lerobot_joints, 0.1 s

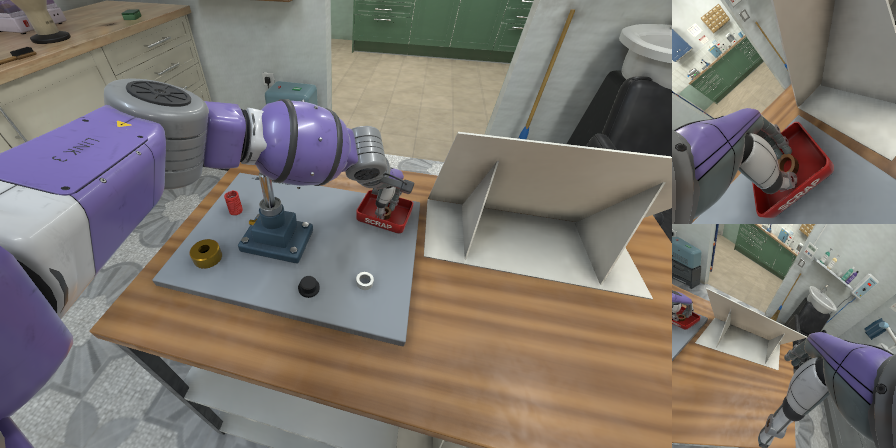R joints 116 57 -47 128 -100 110 -119, 428 -202 1181, 0 0 -100, 100 0 0, 96, tips 15 -12 123, 21 106 124, 4 106 125, -13 107 122. L joints 107 39 -105 74 56 -42 56, 659 215 841, 0 0 -100, -100 -1 0, 25, tips 15 -25 124, 23 -65 125, 6 -66 126, -10 -43 55. Torso joints 427. Base. Head 31 45. Camera 157 42 1311, 61 37 -71, 52 -86 0
{"right_j1.pos": 115.6, "right_j2.pos": 57.0, "right_j3.pos": -46.7, "right_j4.pos": 127.5, "right_j5.pos": -99.9, "right_j6.pos": 109.6, "right_j7.pos": -118.8, "right_grip.pos": 100, "right_thumb_x.pos": 14.9, "right_thumb_y.pos": -12.0, "right_thumb_z.pos": 123.1, "right_index_x.pos": 21.1, "right_index_y.pos": 105.6, "right_index_z.pos": 124.2, "right_middle_x.pos": 3.9, "right_middle_y.pos": 106.3, "right_middle_z.pos": 125.3, "right_ring_x.pos": -12.5, "right_ring_y.pos": 106.7, "right_ring_z.pos": 121.6, "left_j1.pos": 107.3, "left_j2.pos": 38.9, "left_j3.pos": -104.6, "left_j4.pos": 74.3, "left_j5.pos": 56.0, "left_j6.pos": -42.3, "left_j7.pos": 56.4, "left_grip.pos": 27, "left_thumb_x.pos": 14.7, "left_thumb_y.pos": -24.7, "left_thumb_z.pos": 124.5, "left_index_x.pos": 23.2, "left_index_y.pos": -64.6, "left_index_z.pos": 125.0, "left_middle_x.pos": 6.0, "left_middle_y.pos": -65.7, "left_middle_z.pos": 125.6, "left_ring_x.pos": -9.9, "left_ring_y.pos": -43.2, "left_ring_z.pos": 55.4, "t1.pos": 426.8, "forward.pos": 0.0, "left.pos": 0.0, "turn_left.pos": 0.0, "pan.pos": 31.2, "tilt.pos": 44.9}

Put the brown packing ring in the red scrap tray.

{"right_j1.pos": 115.6, "right_j2.pos": 57.0, "right_j3.pos": -46.7, "right_j4.pos": 127.5, "right_j5.pos": -99.9, "right_j6.pos": 109.6, "right_j7.pos": -118.8, "right_grip.pos": 100, "right_thumb_x.pos": 14.9, "right_thumb_y.pos": -12.0, "right_thumb_z.pos": 123.1, "right_index_x.pos": 21.1, "right_index_y.pos": 105.6, "right_index_z.pos": 124.3, "right_middle_x.pos": 3.9, "right_middle_y.pos": 106.3, "right_middle_z.pos": 125.3, "right_ring_x.pos": -12.6, "right_ring_y.pos": 106.7, "right_ring_z.pos": 121.6, "left_j1.pos": 107.3, "left_j2.pos": 38.8, "left_j3.pos": -104.6, "left_j4.pos": 74.1, "left_j5.pos": 56.2, "left_j6.pos": -42.3, "left_j7.pos": 56.2, "left_grip.pos": 11, "left_thumb_x.pos": 14.7, "left_thumb_y.pos": -29.2, "left_thumb_z.pos": 123.5, "left_index_x.pos": 23.2, "left_index_y.pos": -62.6, "left_index_z.pos": 124.5, "left_middle_x.pos": 6.0, "left_middle_y.pos": -64.2, "left_middle_z.pos": 125.1, "left_ring_x.pos": -9.9, "left_ring_y.pos": -43.2, "left_ring_z.pos": 55.4, "t1.pos": 426.8, "forward.pos": -0.1, "left.pos": -0.1, "turn_left.pos": 0.0, "pan.pos": 31.1, "tilt.pos": 44.9}
